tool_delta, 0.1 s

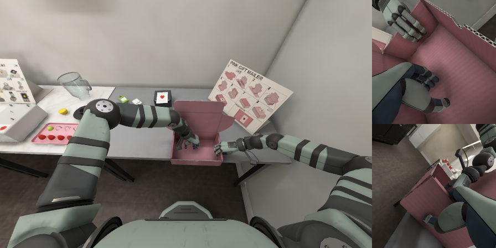R 175 624 280, -35 94 2, -94 -35 6, 5, tips 13 30 103, 19 47 103, 4 48 103, -10 49 101. L 23 631 325, -24 97 -3, -96 -24 -11, 36, tips 13 -16 105, 18 -64 105, 3 -63 105, -11 -64 103. Base. Head 0 52. Camera 1452, 0 79 61, 100 0 0

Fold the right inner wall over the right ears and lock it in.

R501499503506500499495t503525489i498495499m500498499r500497499 L500501506498500500504t500499500i499492501m500500500 B500500500
